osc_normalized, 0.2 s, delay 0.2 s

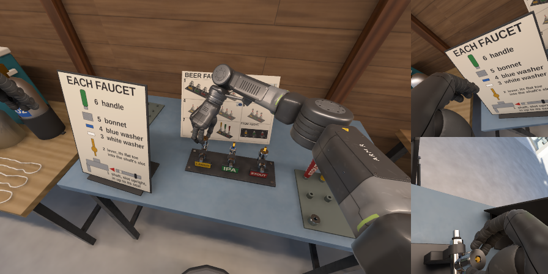R 520 -83 150, 3 4 -100, -62 79 1, 21, tips 15 29 124, 23 64 124, 6 66 125, -10 43 56, -22 42 51. L 342 271 423, 0 0 -100, -100 0 0, 96, tips 15 12 123, 21 -106 124, 4 -106 125, -13 -107 122, -28 -104 102. Base. Head -9 45. Camera 73 -12 619, 69 -11 -71, -16 -99 0

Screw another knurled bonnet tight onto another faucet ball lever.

[0.003, -0.002, -0.023, 0.001, 0.001, 0.010, 0.86, 0.000, 0.000, 0.000, 0.000, 0.000, 0.000, 0.000, 0.000, 0.000, 0.000, 0.000, 0.000, 0.000, 0.000, 0.000, 0.000, 0.000, 0.000, 0.000, 0.000, 0.000, -1.00, 0.000, 0.000, 0.000, 0.000, 0.000, 0.000, 0.000, 0.000, 0.000, 0.000, 0.000, 0.000, 0.000, 0.000, 0.000, 0.000, 0.000, 0.000, 0.000, 0.000]
